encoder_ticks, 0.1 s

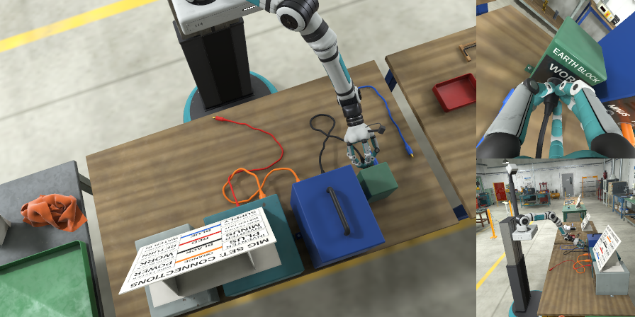R joints -41 86 65 60 -44 80, 724 373 88, 88 -3 -47, -18 -95 -27, 21, tips 0 -14 146, 9 -3 143, 8 12 146, -13 24 147, -25 -10 146. Torso joints 916. Base. Camera 1053 -79 1490, -34 1 -94, 30 95 -10
1586,3031,2790,2728,1552,2963,21,0,-14,146,9,-3,143,8,12,146,-13,24,147,-25,-10,146,916,0,0,2048

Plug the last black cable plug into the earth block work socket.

1571,3007,2842,2723,1534,2990,22,0,-15,145,10,-4,142,9,13,145,-14,23,146,-26,-10,145,916,0,0,2048
